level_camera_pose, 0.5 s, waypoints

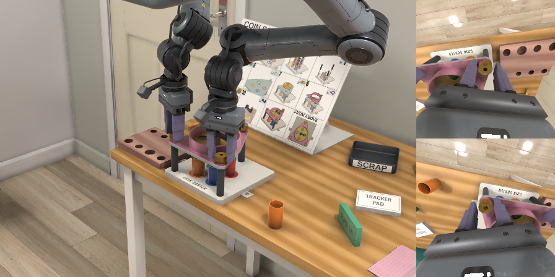R 43 657 1243, 0 100 0, -91 0 41, 38. L -76 658 1365, 0 100 0, -44 0 90, 38. Base. Camera 770, 1 44 90, 100 -2 0
R511664561500600500409500541038 L481664591500600500456500590038 B500500500

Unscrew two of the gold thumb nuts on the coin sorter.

R511664561500600500409500541000 L481664591500600500456500590000
